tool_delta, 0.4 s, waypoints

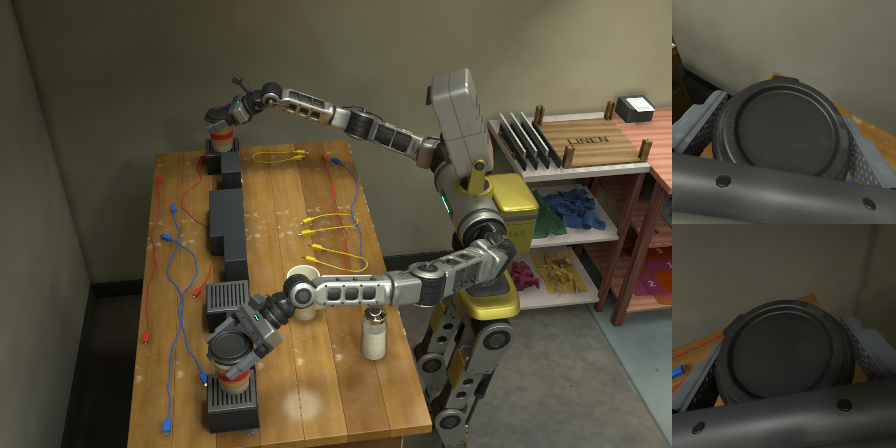R -378 1139 1988, -88 46 7, 8 -1 100, 97. L -233 1138 1015, -76 46 -45, -51 0 86, 96. Base. Camera 2411, 0 61 79, 100 0 0

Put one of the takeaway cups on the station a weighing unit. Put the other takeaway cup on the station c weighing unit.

R499500500501499501513 L499500501500499500514 B500500500
